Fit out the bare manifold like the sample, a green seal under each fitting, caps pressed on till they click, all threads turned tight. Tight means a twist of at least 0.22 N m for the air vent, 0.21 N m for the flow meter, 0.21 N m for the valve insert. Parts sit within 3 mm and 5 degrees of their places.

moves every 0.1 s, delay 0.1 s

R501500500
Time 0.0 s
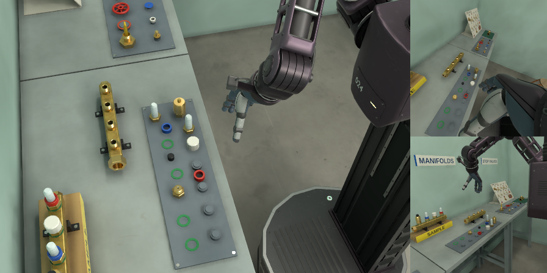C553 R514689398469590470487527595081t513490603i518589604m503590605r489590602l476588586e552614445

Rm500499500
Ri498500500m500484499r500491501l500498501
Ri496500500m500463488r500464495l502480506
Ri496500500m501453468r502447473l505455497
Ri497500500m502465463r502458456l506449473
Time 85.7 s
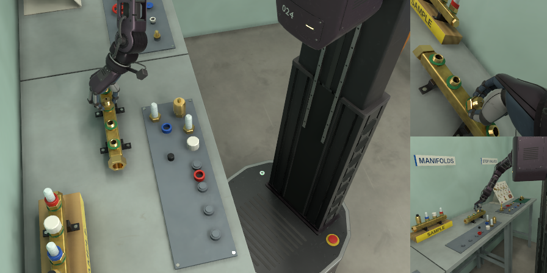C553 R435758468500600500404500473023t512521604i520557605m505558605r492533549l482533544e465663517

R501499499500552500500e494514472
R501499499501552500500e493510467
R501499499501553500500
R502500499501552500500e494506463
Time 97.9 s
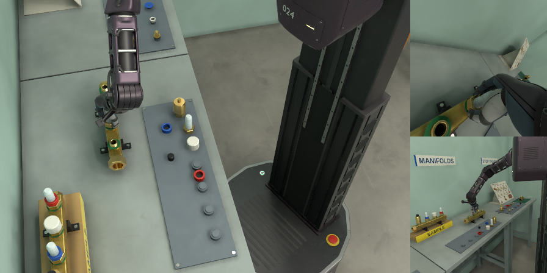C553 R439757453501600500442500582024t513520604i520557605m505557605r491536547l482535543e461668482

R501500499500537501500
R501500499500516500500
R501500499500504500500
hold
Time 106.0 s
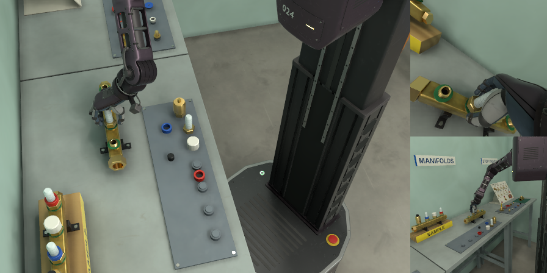C553 R439757452501600500400501492038t513514604i519565606m505565605r492533555l482533549e461664501

R500499500500442500500
R499499501499442500500
R499500501499442500500
R500500501500443500500
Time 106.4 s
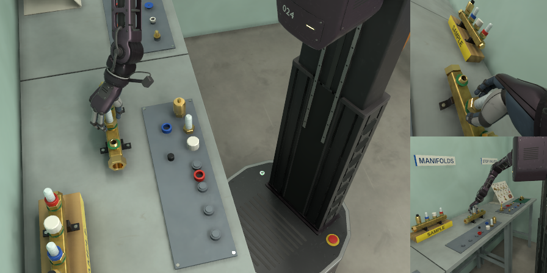C553 R439757452500600500448500414038t513514604i519565606m505565605r492533555l482533550e462660512

R500499501500444500500e498508488
R500499501500443500500
R501500502501442500500
R501500500500442499500
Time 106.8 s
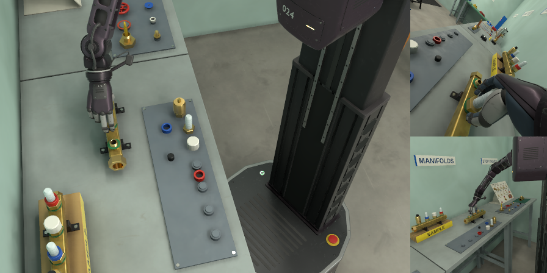C553 R439757453499600500529500404038t513514604i519564606m505565605r492533555l482533550e461665503

R501500499501443499500
R502499499501447500500
R502498498500466500500
hold
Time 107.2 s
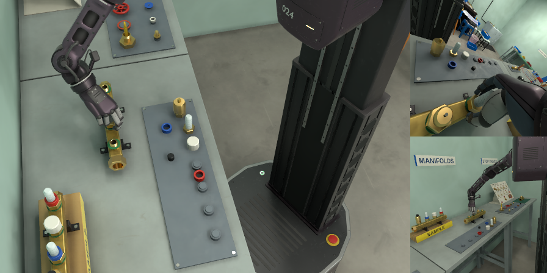C553 R439757453499600500584501446038t513514604i519564606m505565605r492533555l482533550e462671488

hold
hold
hold
R501499499
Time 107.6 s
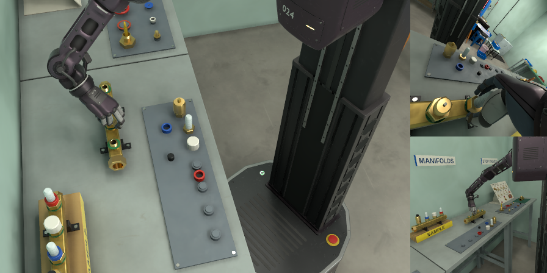C553 R439757453500600499590500456038t513514604i519564606m505565605r492533555l482533550e462672484

Rt500505500i500495500m500495500
R501499500500501500500
R502499500500502500500t500505500i500494500m500495500
R502499500500503500500t500504500i500494500m500495500
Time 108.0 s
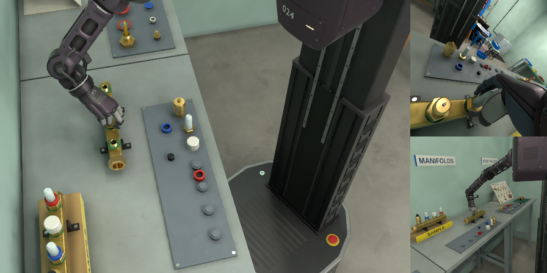C553 R439757453500600500590500456031t513517604i519561606m505561605r492533555l482533550e462672484

R501499500500503500500t500504500i500494500m500495500
Rt500502499i500498499m500498499
R501500500500502500500t501509498i500495498m500496498r499501499l500500499
R501500500500503500500t501516496i499492498m500492497r500500497l500500498
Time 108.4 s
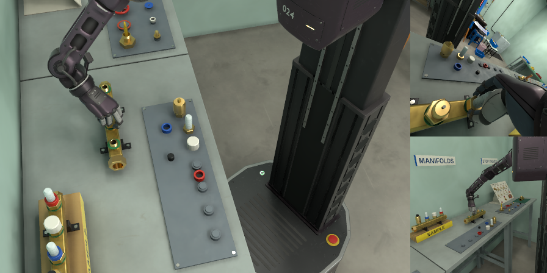C553 R439757453500600500588500453026t513519605i520558606m505559606r492533555l482533550e462672485

R501499500500515500500t502518495i499491498m500491497
R501499500500536501500i499491498m500490497l501500498
R501499500500551501500i499490497r500500498l501500498e497480548
R502499500500557500500r500500498
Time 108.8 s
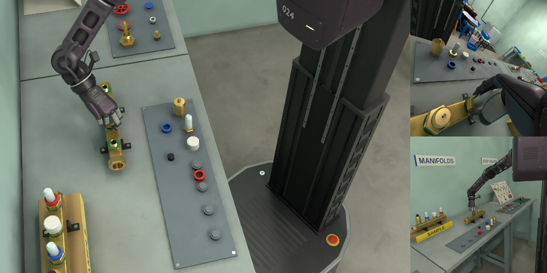C553 R439757453500600500574500432024t513521604i520557605m506558605r492533552l482533548e461669493

R502499500500558500500r500500498l500500498
R501499499500558500500
R501499499499559500500r500500498l500500498
R501499499499559500500
